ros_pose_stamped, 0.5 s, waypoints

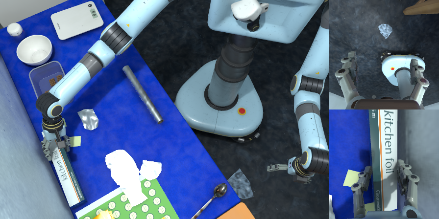R 613 -598 39, 45 -3 -89, 63 -70 34, 56. L 492 241 36, -4 0 -100, 0 -100 0, 104. Camera 795 -134 1070, -39 -10 -91, -24 97 -1
right_pose: {position: {x: 0.6130, y: -0.5979, z: 0.0387}, orientation: {x: 0.897, y: 0.376, z: 0.207, w: 0.104}}
right_gripper: {position: 0.0558}
left_pose: {position: {x: 0.4925, y: 0.2414, z: 0.0356}, orientation: {x: 1.000, y: 0.001, z: -0.022, w: 0.000}}
left_gripper: {position: 0.1040}

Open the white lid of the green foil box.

right_pose: {position: {x: 0.5966, y: -0.5775, z: 0.0827}, orientation: {x: 0.897, y: 0.377, z: 0.206, w: 0.104}}
right_gripper: {position: 0.0461}
left_pose: {position: {x: 0.4927, y: 0.2411, z: 0.0356}, orientation: {x: 1.000, y: 0.001, z: -0.022, w: 0.000}}
